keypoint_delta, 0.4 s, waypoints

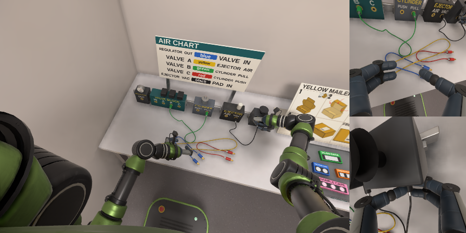R 470 818 469, -23 91 34, 88 34 -33, 5, tips 0 -9 125, 12 13 132, -12 12 131. L 35 746 317, 42 73 53, 86 -15 -48, 41, tips 0 30 129, 12 -28 131, -12 -28 130. Base. Camera 859, 0 84 54, 100 0 0

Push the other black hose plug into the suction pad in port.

R495492493472486518541511494t500476504i500518498m500519500 L501501503504500497496501502t500500500i500500500m500500500 B501500501
